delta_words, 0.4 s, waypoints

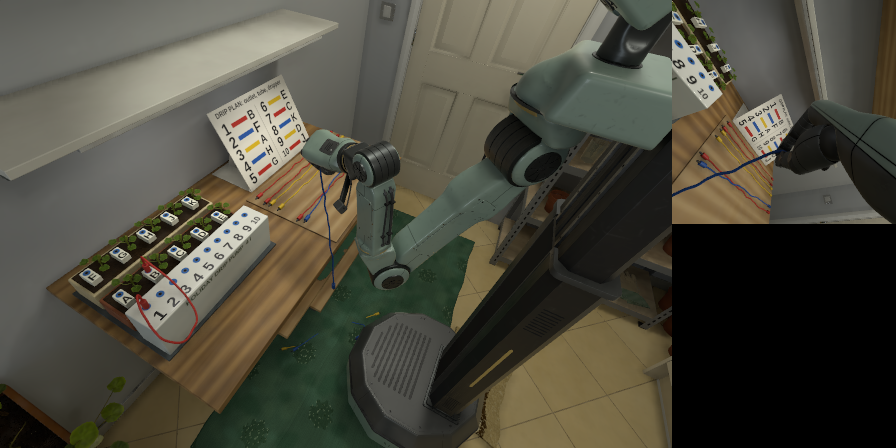R 9 499 683, 8 78 63, -83 -29 47, 0, tips 17 50 149, 23 62 150, 8 54 76, -13 51 68. Base. Camera 1613, 6 72 69, 100 -9 0

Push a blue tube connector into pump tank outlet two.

R right 9 up 87 near 12 tipaway 1t504517494i502483493m500500500r500500500 B500500500
